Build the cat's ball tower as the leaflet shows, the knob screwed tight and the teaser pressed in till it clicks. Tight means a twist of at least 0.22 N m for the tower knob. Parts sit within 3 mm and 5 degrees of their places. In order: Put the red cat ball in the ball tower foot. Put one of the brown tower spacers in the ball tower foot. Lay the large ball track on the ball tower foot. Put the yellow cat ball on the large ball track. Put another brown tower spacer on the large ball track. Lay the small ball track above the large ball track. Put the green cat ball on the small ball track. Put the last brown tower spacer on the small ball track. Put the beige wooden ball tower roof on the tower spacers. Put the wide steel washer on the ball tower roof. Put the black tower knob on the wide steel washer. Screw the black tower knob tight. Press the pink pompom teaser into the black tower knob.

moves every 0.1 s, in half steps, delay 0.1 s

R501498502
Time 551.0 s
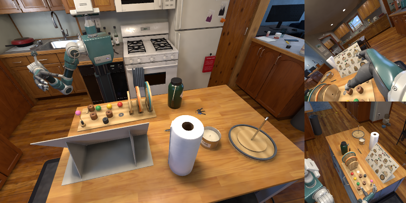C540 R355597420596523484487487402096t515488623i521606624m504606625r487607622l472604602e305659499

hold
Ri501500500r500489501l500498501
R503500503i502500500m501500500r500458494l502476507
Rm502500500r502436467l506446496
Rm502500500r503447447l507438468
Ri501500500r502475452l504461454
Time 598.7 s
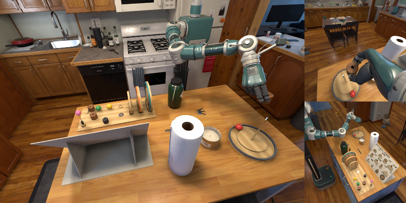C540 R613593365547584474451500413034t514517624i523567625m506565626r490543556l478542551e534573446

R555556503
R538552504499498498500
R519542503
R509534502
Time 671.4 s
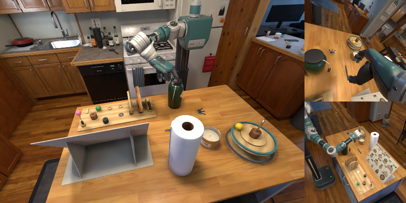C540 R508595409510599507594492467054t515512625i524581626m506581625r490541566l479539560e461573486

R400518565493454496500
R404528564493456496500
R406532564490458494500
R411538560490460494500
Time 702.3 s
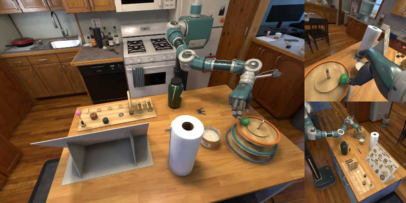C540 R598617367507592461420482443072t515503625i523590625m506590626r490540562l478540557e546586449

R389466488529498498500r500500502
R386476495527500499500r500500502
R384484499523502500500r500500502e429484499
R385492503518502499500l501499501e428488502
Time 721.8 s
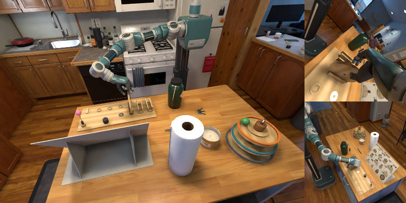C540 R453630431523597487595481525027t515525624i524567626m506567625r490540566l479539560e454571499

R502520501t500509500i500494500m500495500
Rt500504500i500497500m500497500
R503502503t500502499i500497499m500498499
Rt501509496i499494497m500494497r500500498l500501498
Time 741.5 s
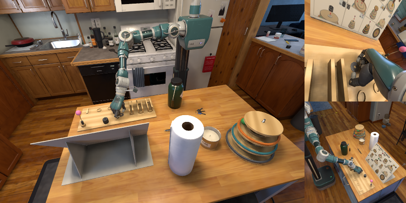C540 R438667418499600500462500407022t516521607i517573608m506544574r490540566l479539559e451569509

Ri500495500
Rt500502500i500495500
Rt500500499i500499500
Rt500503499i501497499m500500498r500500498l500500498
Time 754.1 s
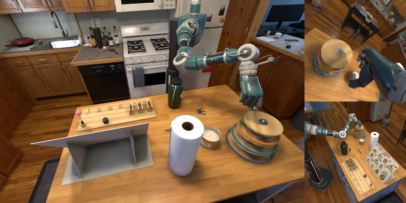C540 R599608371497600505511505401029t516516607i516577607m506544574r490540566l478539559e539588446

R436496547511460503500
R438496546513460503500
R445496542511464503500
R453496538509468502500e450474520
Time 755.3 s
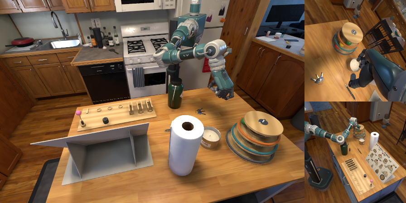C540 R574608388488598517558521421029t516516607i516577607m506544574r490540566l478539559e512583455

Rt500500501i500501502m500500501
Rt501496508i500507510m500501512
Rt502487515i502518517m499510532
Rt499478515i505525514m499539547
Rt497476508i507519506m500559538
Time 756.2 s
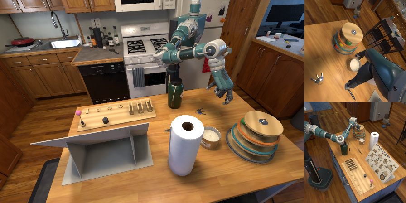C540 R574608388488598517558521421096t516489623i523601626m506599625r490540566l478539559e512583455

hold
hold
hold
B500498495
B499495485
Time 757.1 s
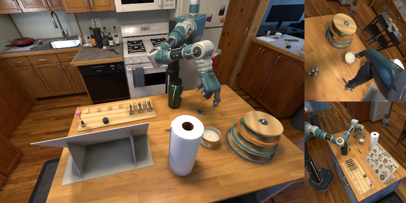C540 R555608385489598518551521417096t515488623i523601626m506607626r490540566l478539559e502583457

B494476430
R502498506 B494474424
B494473420
B493473418
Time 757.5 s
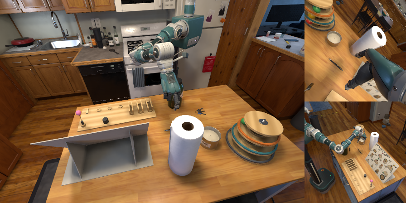C540 R511608385493598520533521408096t515488623i523601626m506607626r490540566l478539559e474583465

B493473418
B493474421
B494476426
B495478433
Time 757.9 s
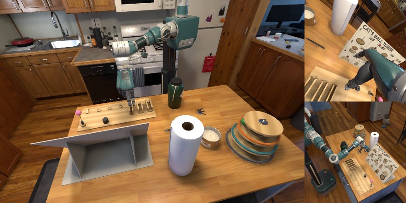C540 R461608395498598521511521403096t515488623i523601626m506607626r490540566l478539559e444583482

B496481442
B496484452
B497488464
B498492476
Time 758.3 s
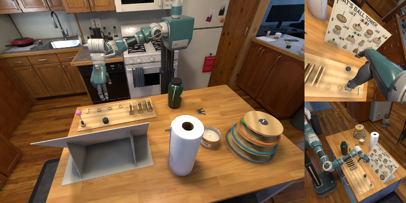C540 R430608409501598521496521402096t515488623i523601626m506607626r490540566l478539559e425583498

B500496489
hold
hold
hold
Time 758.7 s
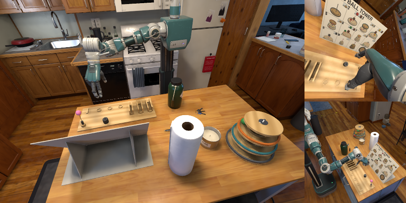C540 R424608412502598521493521402096t515488623i523601626m506607626r490540566l478539559e420583503

hold
hold
hold
hold
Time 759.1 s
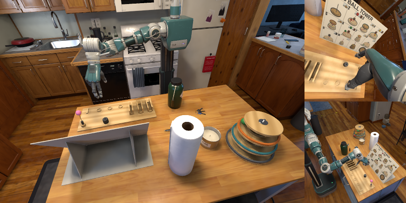C540 R424608412502598521493521402096t515488623i523601626m506607626r490540566l478539559e420583503

hold
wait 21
R499514498500492500500t500508502i501499500m500496500
R496530495502482501500t500514502i501493500m500490500
R493546490504474501500t500515501i501492500m500488500
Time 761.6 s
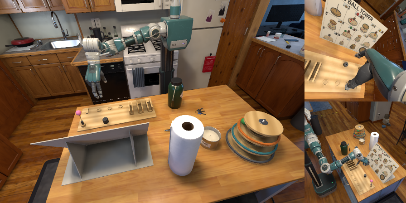C540 R424609412501598521495521402096t515489623i523601626m506606626r490540566l478539559e420583503

R492554488504470501500t500511500i500494499m500489500
R490560486504466501500t500508499i500493499m500489500
R489562484505464503500t500504500i500491500m500489500
R487564485505464503500t500506500i500490500m500489500
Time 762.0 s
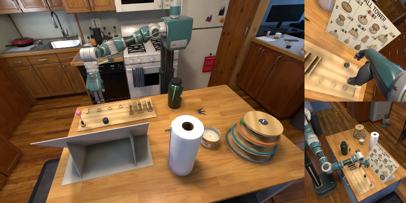C540 R422620409496597524515525404071t515505625i524591626m506592626r490540566l478539559e421582501

R489564484505464503500t500505500i500496500m500495500
R490566486504466501500t500503500i500497500m500497500
R490564488502468501500t500499500i500500499
R492564492502472501500t500504499i500497499m500496499r500500499l501500499
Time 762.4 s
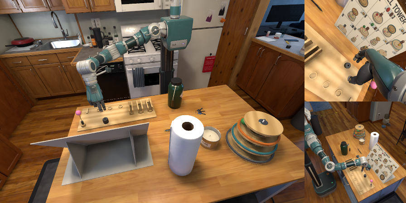C540 R419633405489596526538529412057t515511625i524583626m506583626r490540566l478539559e426588493

R494562493502478501500t500501500i500499500m500499500r500500501l501500501
R499554496501486502500t500504500i500498501m500498500r499500500l501500500
R500542500t500499500i500501500m500501500r500500501l500500501
R501524504m500501500
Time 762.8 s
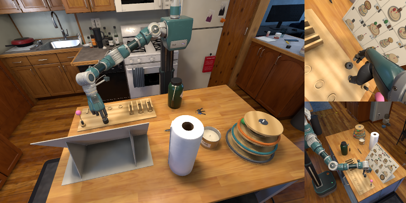C540 R417646402484595526552530420053t515513624i524581626m506580625r490540566l479539559e431593487

R502508506500500500500i500501500
hold
hold
hold
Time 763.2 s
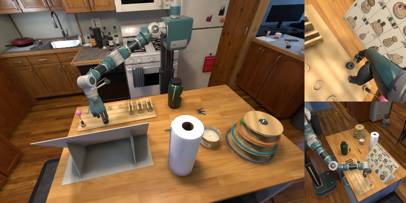C540 R417649403483595526552531420055t515512624i524582626m506581625r490540566l479539560e431594487

hold
R503498503
R504498501
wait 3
R503512503501500502500t500503500i500497500m500497500
R505528503t500506500i500495500m500495500
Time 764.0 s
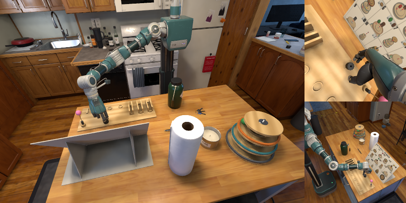C540 R418649402483595526552531420055t515512624i524582626m506581625r490540566l479539560e432595487

R507540502m500495500
R507542502t500504500i500495500m500495500
R505536503501500502500t500504500i500494500m500495500
R503526503i500494500m500495500
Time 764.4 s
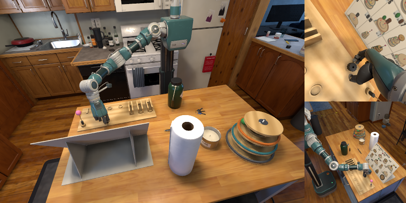C540 R418656402483595526552531421044t515517624i524577626m506576625r490540566l479539560e434597486

R503512503500500500500t500504500i500494500m500495500
Rt500504500i500494500m500495500
Ri500494500m500495500
R501496504t499500500i500493500m500495500
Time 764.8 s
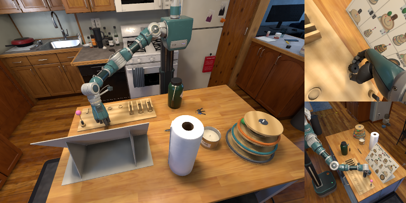C540 R418660402482595527552532421034t515521624i524569626m506570625r490540566l479539560e435599485

Rt500504499i500497499m500498499
Rt501513498i499495498m500496498r500500497l500500498
Rt502522495i499492497m500493497l501500497
Rt502522494i498490497m500491496r500500497
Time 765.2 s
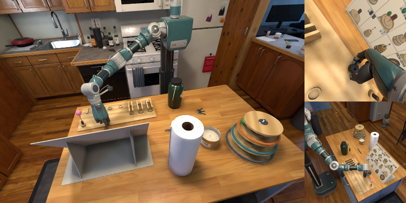C540 R418660402483595527552532421030t515522624i524566626m506567625r490540566l479539559e435599485

Rt502521494i498488497m499489496r500500497l501501497
Rm499488496r500500497
Rt502519495r500500497l500500498
Rr500500497l500500498
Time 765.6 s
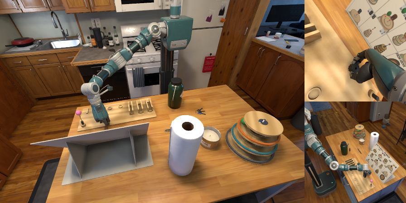C540 R418660402482595527552532421027t515525624i523566626m506567625r490540562l479540555e435599485

hold
Rm500489496r500501497l500501498
R503496503
R503486503
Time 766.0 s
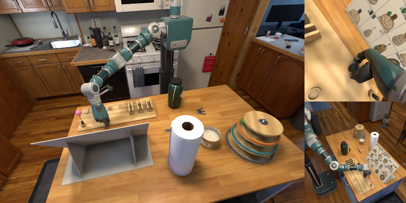C540 R418660402482595527552532421027t515525624i523565626m506567625r490540559l479540553e435599485

R501472504500498500500r499501498l500501498
R502454506500492500500
R504438505500486500500
R507422509500474500500r500502499
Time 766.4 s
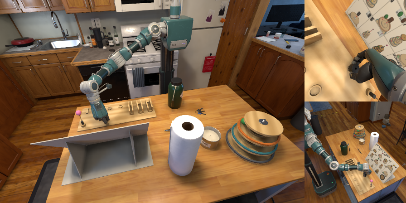C540 R418655402482595527554532422027t515525624i523565626m506567625r490542556l478541551e434597485

R505412511500464500500
R506406515500454500500
R507402517500446500500
R510402520500442500500
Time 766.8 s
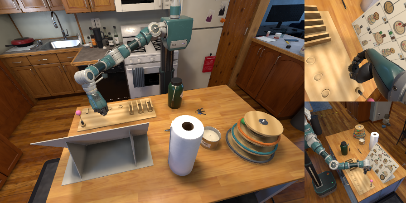C540 R419639403476595521571532437027t515525624i523565626m506567625r490543556l478542551e432591484

R508402521501442502500
R508402523501440502500
R508402521500440500500
R508406521502442499500e509454473
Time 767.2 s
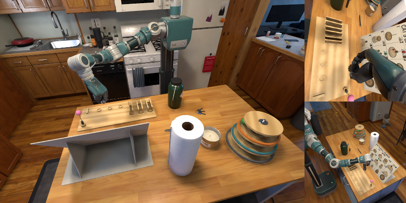C540 R419619406469595509590532471027t515525624i523565626m506567625r490543556l478542551e431583481

R507412519502446499500e504444478
R507422517500454500500e495434489
R504440515500464500500e491434498
R501466512500480500500e496458499
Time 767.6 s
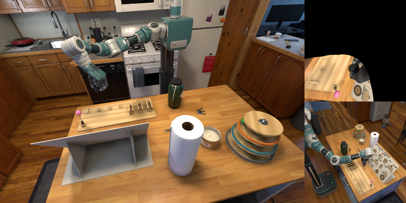C540 R421601408468595497595532507027t515525624i523565626m506567625r490543556l478542551e431573478

R502488508500492500500e499482498
hold
hold
R503498503
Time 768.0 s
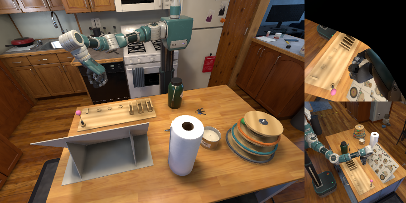C540 R420596409468595494593532516027t515525624i523565626m506567625r490543556l478542551e430567479

B500504500
B500510500
B501517500
Rt501520495 B501524499
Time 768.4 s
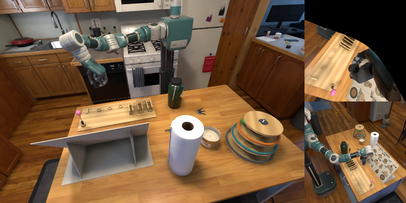C540 R421597409469595495594532515027t515525624i523565626m506567625r490543556l478542551e431567480

B502532499
B502539499
B502545499
B502550498
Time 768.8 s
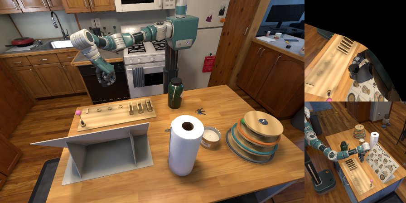C540 R433596412468595495594532515027t515524624i523565626m506567625r490543556l478542551e443567482

B503555498
B503560497
B503565498
B503568497
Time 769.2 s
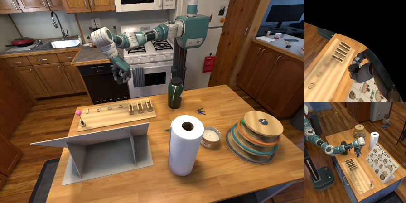C540 R454596417468595495594532515027t515524624i523565626m506567625r490543556l478542551e464567488

B503571498
B504574497
B504576497
B504577497
